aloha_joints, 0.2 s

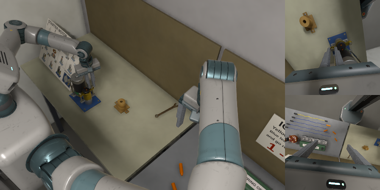R joints -7 122 26 115 -54 91 -146, 424 -429 537, 0 0 -100, 0 100 0, 128. L joints 74 56 -93 114 75 -80 135, 522 310 134, 0 0 -100, -97 26 0, 17. Torso joints 881. Base. Camera 11 -585 1202, 47 45 -76, 69 -72 1
[1.297, 0.981, -1.616, 1.994, 1.314, -1.389, 2.350, 0.13, -0.114, 2.130, 0.448, 1.999, -0.941, 1.590, -2.546, 1.00, 0.881, 0.000, 0.000, 0.000]

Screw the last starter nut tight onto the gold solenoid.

[1.284, 0.982, -1.614, 1.995, 1.298, -1.380, 2.400, 0.13, -0.114, 2.130, 0.448, 1.999, -0.941, 1.590, -2.546, 1.00, 0.881, 0.000, 0.000, 0.000]
